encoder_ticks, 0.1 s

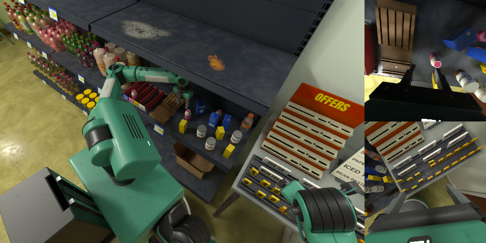R joints 132 85 -79 132 -73 113 -120, 358 -410 371, 41 -9 -91, -21 -98 0, 110. L joints 86 51 -80 109 89 -97 67, 553 250 123, 0 0 -100, 16 -99 0, 52. Torso joints 440. Base. Camera 39 -248 916, 43 41 -81, 71 -70 2
3545,3014,1148,3547,1219,3338,685,110,3021,2630,1134,3286,3064,947,2805,52,440,0,0,2048

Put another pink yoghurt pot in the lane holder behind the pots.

3545,3014,1149,3547,1220,3338,686,110,3020,2581,1136,3263,3058,946,2831,52,440,0,0,2048
